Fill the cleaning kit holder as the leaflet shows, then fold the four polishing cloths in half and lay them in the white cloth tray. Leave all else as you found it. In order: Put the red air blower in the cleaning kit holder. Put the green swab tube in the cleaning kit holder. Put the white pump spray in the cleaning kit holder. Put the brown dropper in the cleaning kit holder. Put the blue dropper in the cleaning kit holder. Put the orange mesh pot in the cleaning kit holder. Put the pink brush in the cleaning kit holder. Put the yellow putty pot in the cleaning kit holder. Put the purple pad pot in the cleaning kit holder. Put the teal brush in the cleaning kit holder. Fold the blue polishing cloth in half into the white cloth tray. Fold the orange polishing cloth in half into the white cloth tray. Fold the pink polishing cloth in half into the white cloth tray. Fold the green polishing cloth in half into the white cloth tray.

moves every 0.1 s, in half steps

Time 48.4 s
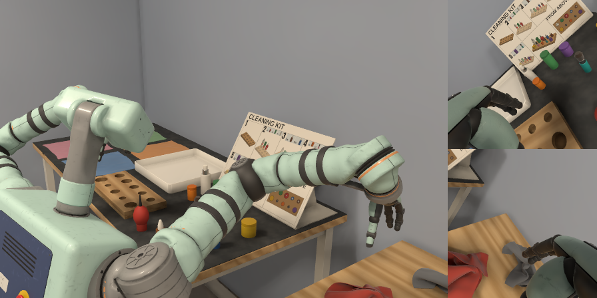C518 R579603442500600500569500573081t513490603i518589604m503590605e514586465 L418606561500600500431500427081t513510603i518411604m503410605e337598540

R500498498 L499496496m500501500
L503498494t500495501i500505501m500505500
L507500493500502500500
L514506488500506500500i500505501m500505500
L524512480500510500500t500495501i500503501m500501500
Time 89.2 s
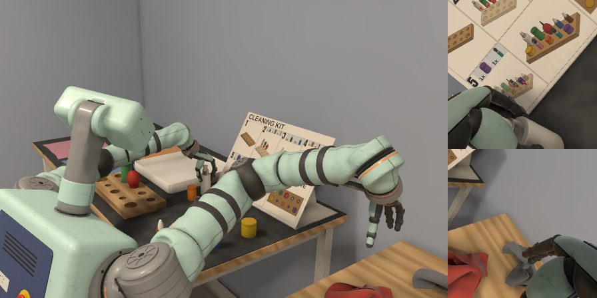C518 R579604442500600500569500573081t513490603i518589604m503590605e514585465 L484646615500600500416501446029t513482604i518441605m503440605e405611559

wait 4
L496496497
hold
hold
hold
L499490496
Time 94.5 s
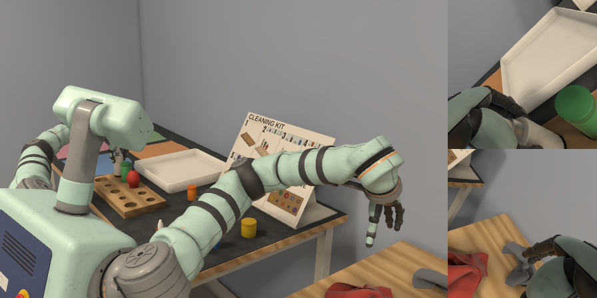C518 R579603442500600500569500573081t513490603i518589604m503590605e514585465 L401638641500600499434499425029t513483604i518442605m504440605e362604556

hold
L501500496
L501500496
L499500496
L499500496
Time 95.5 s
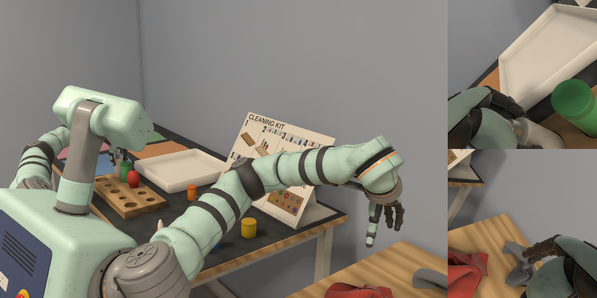C518 R579604442500600500569500573081t513490603i518589604m503590605e514585465 L401641642500600499434499425029t513483604i518442605m504440605e362606556

L501504496
L499504496
L499502496
L501500496
L501500494
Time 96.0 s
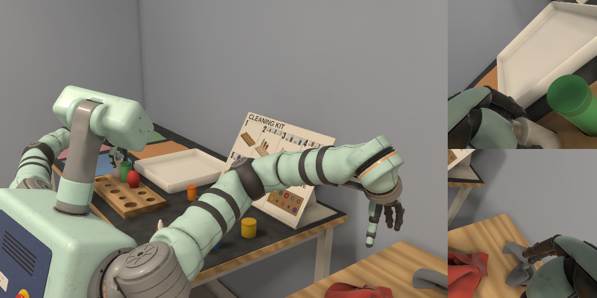C518 R579604442500600500569500573081t513490603i518589604m503590605e514585465 L401643642500600499434499425029t513483604i518442605m504440605e362607556

L499500496
L499502496
L501504496
L500496498
hold
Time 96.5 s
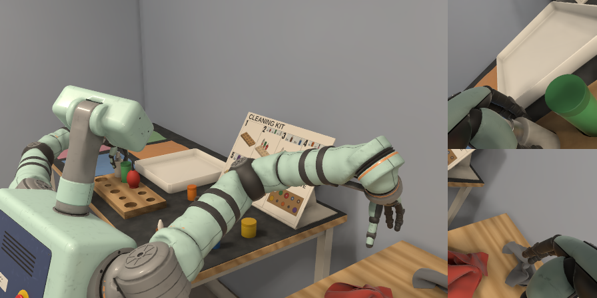C518 R579604441500600500569500573081t513490603i518589604m503590605e514585465 L401643641500600500434500425029t512483604i518442605m504441605e362607556

hold
hold
L499498496t502484497i499509498m500505499
hold
hold
Lt501492499i500504499m500503499
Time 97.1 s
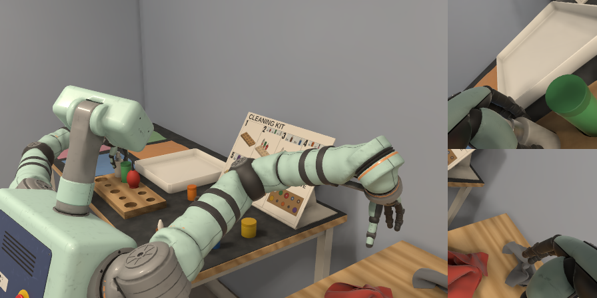C518 R579604442500600500569500573081t513490603i518589604m503590605e514585465 L401643641500600500434499425029t513483604i517442605m504440605e362607556

Lt499500500i500501500m500500499
Lt499501500i500499500m500499500
Lt499502500i500499500m500498500
Lt500502500i500498500m500498500
Lt500503500i500497500m500497500
Lt500508500i500489500m500491500
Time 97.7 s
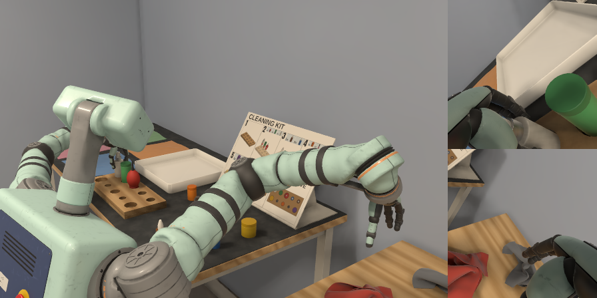C518 R579604442500600500569500573081t513490603i518589604m503590605e514585465 L401644642500600499434499425035t512486605i518439605m503438605e362607556

Lt500508500i500489500m500490500
Li500491500
hold
hold
hold
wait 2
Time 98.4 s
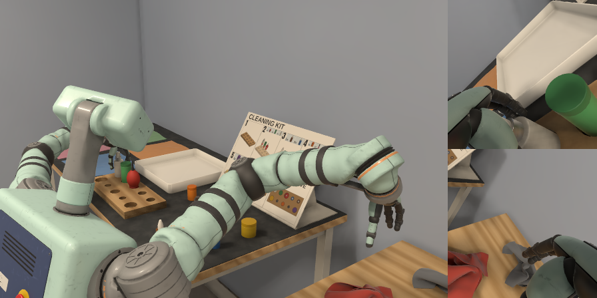C518 R579604442500600500569500573081t513490603i518589604m503590605e514585465 L401644642500600499434499425054t512494605i518428605m503428605e362607556

Le510512504
Le511522504
Le513528504
Le515528505
Le516528503
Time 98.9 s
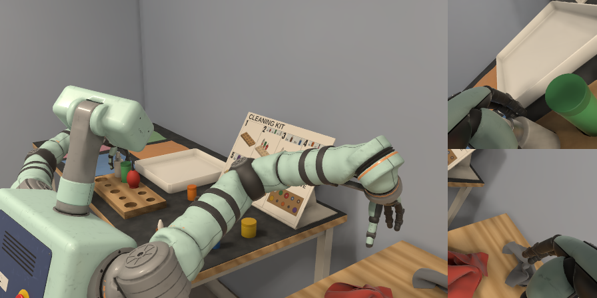C518 R579604442500600500569500573081t513490603i518589604m503590605e514585465 L401644642500600500434500425054t512494605i518428605m503428605e363612556

L501490496
L501482496
L499466496
L499452494
L499436494
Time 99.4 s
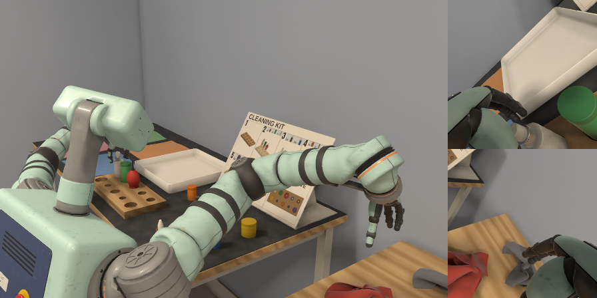C518 R579603442500600500569500573081t513490603i518589604m503590605e514585465 L401636641500600500434499425054t512494605i518428605m503428605e365611557

L501424494
L504418487
L508420475
L516442452502504500500
L525468429502510498500
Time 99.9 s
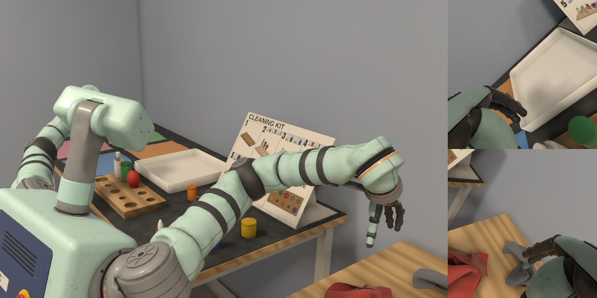C518 R579604442500600500569500573081t513490603i518589604m503590605e514585465 L404618634499600501432500426054t512494605i518428605m503428605e364603556

L527488417500512498500
L529496416498512500500
L533498414498512500500
L533498414498512498500
L532498412496512497500
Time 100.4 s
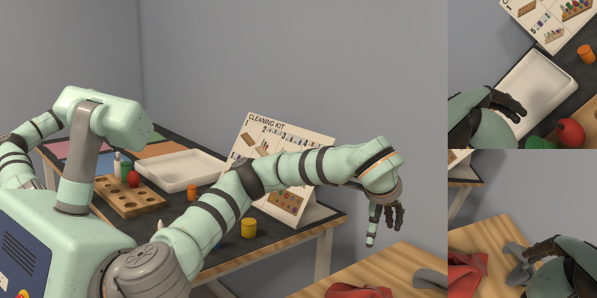C518 R579604442500600500569500573081t513490603i518589604m503590605e514585465 L413617612499600502425501434054t512494605i518428605m503428605e347598547

L530498412496512497500e469462468
L530500412498512498500e481488482
L530500412498512500500
L531502414496512499500
L533502414496512497500
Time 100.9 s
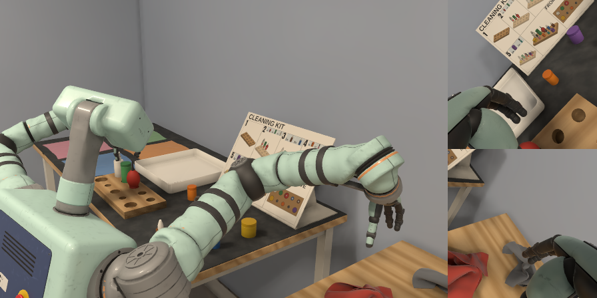C518 R579604442500600500569500573081t513490603i518589604m503590605e514585465 L422618589500600501418500442054t512494605i518428605m503428605e341596543

L535502415498512498500
L537502417498512500500
L539504417498512500500
L541506418498512500500
L541506418498512500500
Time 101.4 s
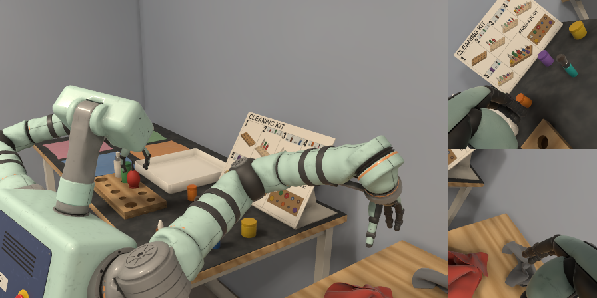C518 R579604442500600500569500573081t513490603i518589604m503590605e514585465 L433620567499600501413500451054t512494605i518428605m503428605e341593542

L540504420498510498500
L540504420498510498500
L540504420498512500500
L540504420498512500500
L540504420498512498500
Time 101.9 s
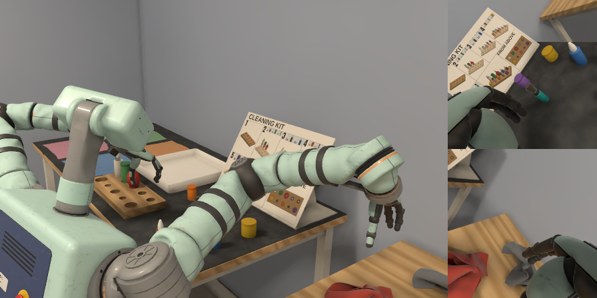C518 R579604442500600500569500573081t513490603i518589604m503590605e514585465 L445621546499600501408500460054t512494605i518428605m503428605e348572536

L540506420498512498500
L540506420498512498500
L540510420496512497500e558454484
L539516426496512499500e559474500
L530536442498510500500e558490514
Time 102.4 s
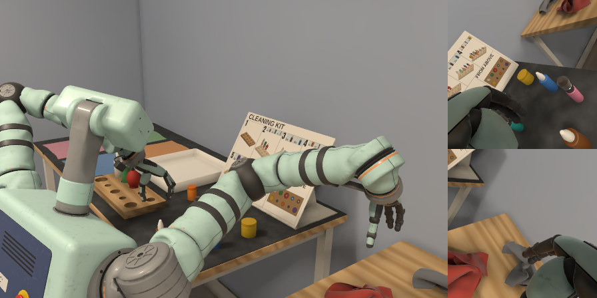C518 R579604441500600500569500573081t513490603i518589604m503590605e514585465 L456626526499600501405499470054t512494605i518428605m503428605e363557530

L521562461e555504524
L510574479e549520533
L501576492e539534541
L498564498e530538540
L496552497e522536534
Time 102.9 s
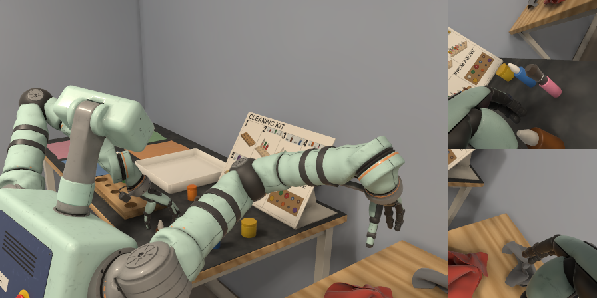C518 R579604442500600500569500573081t513490603i518589604m503590605e514585465 L458645522499600501404499471054t512494605i518428605m503428605e374563538

L496534497e516528525
L498518498e509520516
L498508498e507512507
Le504504503
hold
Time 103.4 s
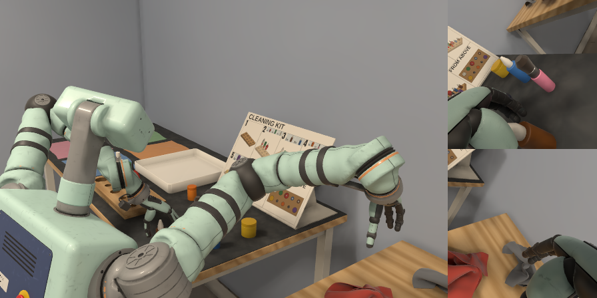C518 R579604442500600500569500573081t513490603i518589604m503590605e514585465 L458649522500600500404500471054t512494605i518428605m503428605e376567542

hold
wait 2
L500498500
hold
L498498500
hold
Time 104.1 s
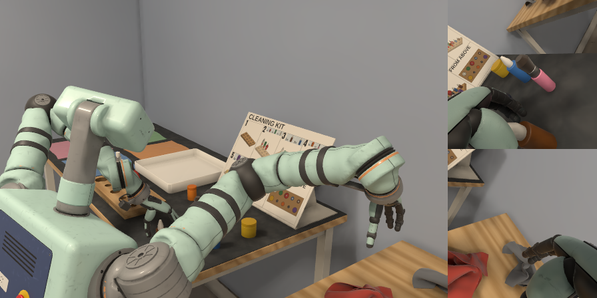C518 R579604442500600500569500573081t513490603i518589604m503590605e514585465 L457649523500600500404500471054t512494605i518428605m503428605e376567542

hold
Lt500498500i500502500m500502500
Lt500495500i500505500m500505500
hold
Lt500495500i500505500m500505500
Lt500496500i500505500m500505500
Lt500496500i500505500m500505500
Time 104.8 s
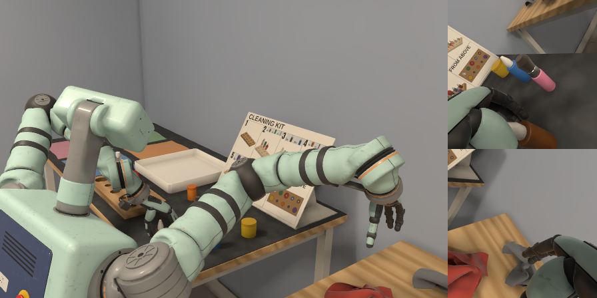C518 R579604442500600500569500573081t513490603i518589604m503590605e514585465 L457649523500600500404500471042t513488605i518434605m503434605e376567542

Lt500496500i500505500m500504500
Lt500496500i500505500m500504500
Lt500496500i500506500m500504500
Lt500496500i500506500m500504500
Lt500495500i500506500m500504501
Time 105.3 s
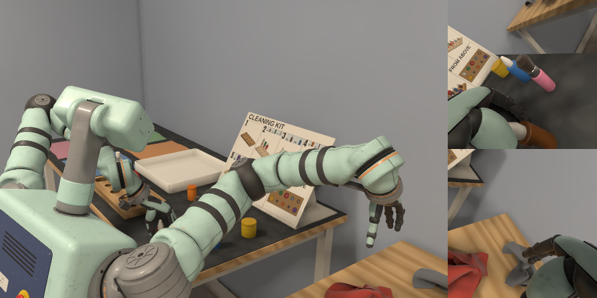C518 R579604442500600500569500573081t513490603i518589604m503590605e514585465 L457649523500600500404500471029t513483605i517442606m504441605e376567542

Lt500495500i500506500m500504501
Lt500495500i500506500m500505500
Lt500501500i500501500m500506500
Lt500498499i500502499m500502499
Lt501491498i500507498m500502499
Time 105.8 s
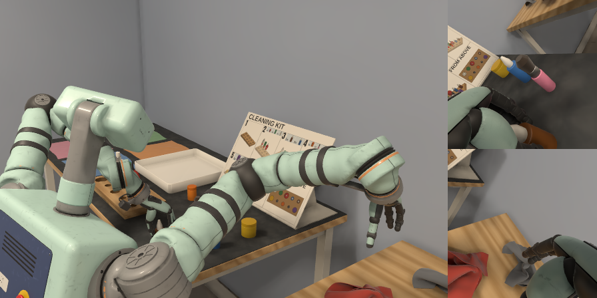C518 R579604441500600500569500573081t513490603i518589604m503590605e514585465 L458649523500600500404500471024t513482605i518446606m503446606e376567542

Lt501484496i500510497m500502498
Lm500503499
hold
Lm500504499
Li499510497m500505498
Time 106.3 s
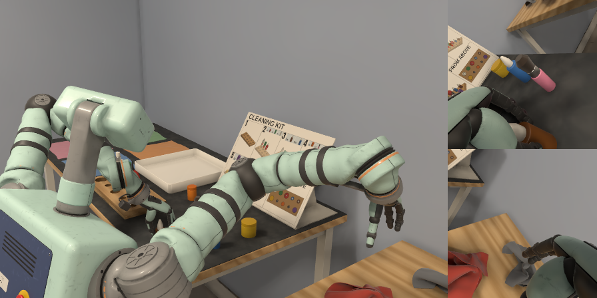C518 R579604442500600500569500573081t513490603i518589604m503590605e514585465 L457649523500600500404500471021t512479604i518447606m503445606e376567542

hold
hold
L498490498t502486497
L498480498t502485497i499510497e491504503
L498466498t502485496e483506503
